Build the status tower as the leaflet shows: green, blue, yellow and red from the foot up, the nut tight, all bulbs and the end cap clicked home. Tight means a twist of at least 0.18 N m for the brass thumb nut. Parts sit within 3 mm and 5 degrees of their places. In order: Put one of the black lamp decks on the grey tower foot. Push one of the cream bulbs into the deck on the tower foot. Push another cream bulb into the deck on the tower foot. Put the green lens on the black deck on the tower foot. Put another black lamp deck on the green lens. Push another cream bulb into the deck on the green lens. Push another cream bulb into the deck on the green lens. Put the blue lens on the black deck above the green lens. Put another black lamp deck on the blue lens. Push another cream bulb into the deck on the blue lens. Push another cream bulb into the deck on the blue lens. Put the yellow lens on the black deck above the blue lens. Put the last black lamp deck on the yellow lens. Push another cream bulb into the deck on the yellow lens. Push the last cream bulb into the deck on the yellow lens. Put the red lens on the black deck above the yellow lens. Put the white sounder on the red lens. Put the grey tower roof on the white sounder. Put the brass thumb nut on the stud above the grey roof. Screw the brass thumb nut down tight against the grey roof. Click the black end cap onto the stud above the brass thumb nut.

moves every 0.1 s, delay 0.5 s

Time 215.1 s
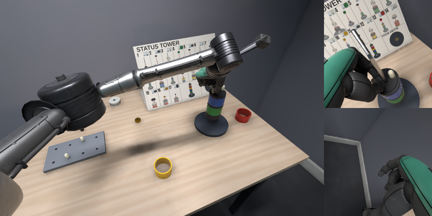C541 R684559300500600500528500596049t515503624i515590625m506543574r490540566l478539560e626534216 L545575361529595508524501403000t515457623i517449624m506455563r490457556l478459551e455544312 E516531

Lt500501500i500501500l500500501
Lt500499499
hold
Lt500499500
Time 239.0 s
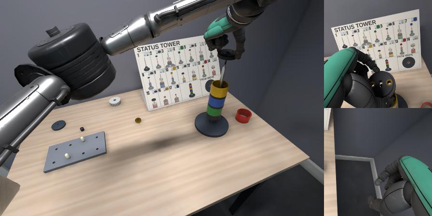C541 R620557344500600500527500596013t515527624i515566625m506543575r490540566l479539560e620536241 L548542363534591522555500416035t515489624i515423625m507455564r490458557l478459553e466523309 E516531

L499519500
L500517500
L500512499
L500506499
L500504499
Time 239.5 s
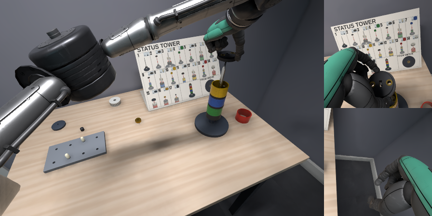C541 R620557344500600500527500596013t515527624i515566625m506543575r490540566l479539560e620536241 L548544363534591522555500416035t515489624i515423625m507455564r490458557l478459553e466524310 E516531

L500502500
hold
hold
hold
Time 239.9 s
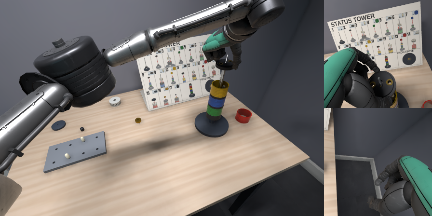C541 R620557344500600500527500596013t515527624i515566625m506543575r490540566l479539560e620536241 L548551363534591522555500416035t517489625i515423625m507455564r490458557l478459553e465528310 E516531

L500503500t499492499
L500507499
L500517499
L499524500e498509502
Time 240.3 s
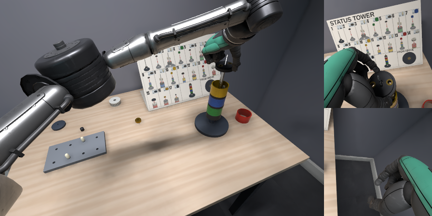C541 R620557344500600500527500596013t515527624i515566625m506543575r490540566l479539560e620536241 L548552363534591522555500416035t517489625i515423625m507455564r490458557l478459553e465528310 E516531

L499529500e495511501
L499527499
L500520499
R498501499 L500512499t500494500i500506500
R493502497 L500505500t500498500i500502500
